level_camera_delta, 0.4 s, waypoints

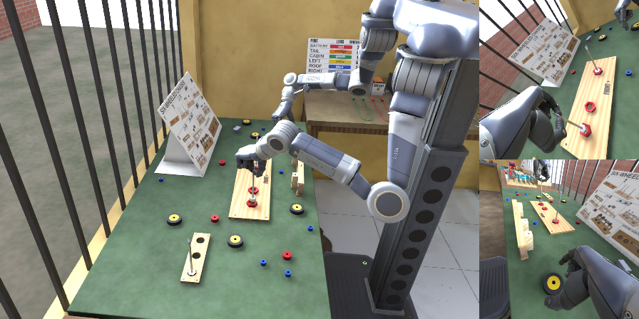R 222 741 1400, 25 91 -34, -77 -3 -63, 47, tips 15 4 125, 15 89 125, 6 44 74, -10 40 66, -22 39 60. L 47 640 929, -6 100 7, 63 9 -77, 0, tips 18 -36 106, 20 -51 108, 7 -45 63, -10 -43 56, -22 -42 51. Base. Camera 776, 1 53 85, 100 -1 0

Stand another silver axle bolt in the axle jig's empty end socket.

R500500500500500500499t500500500i500500500m500500500r500500500l500500500 L500504500500500500500t501494497i501504497m500500500r500500500l500500500 B500500500
